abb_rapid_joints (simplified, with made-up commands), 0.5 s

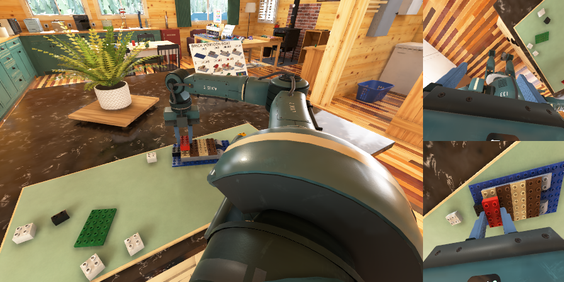R joints 93 85 -94 89 -90 89 61, 399 -532 76, 0 0 -100, -83 -56 0, 31. L joints 163 29 -114 81 -31 115 -128, 312 164 487, 0 0 -100, 0 -100 0, 110. Torso joints 433. Base. Head -64 35. Camera 68 -79 458, 36 -73 -57, -90 -44 0
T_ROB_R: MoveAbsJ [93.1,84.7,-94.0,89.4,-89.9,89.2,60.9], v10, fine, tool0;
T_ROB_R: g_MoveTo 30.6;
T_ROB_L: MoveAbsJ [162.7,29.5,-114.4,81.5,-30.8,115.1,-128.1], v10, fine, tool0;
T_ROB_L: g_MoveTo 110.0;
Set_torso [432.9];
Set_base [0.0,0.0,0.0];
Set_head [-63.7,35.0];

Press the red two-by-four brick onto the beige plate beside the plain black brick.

T_ROB_R: MoveAbsJ [92.5,84.7,-94.3,89.7,-90.0,88.3,61.3], v10, fine, tool0;
T_ROB_R: g_MoveTo 0.0;
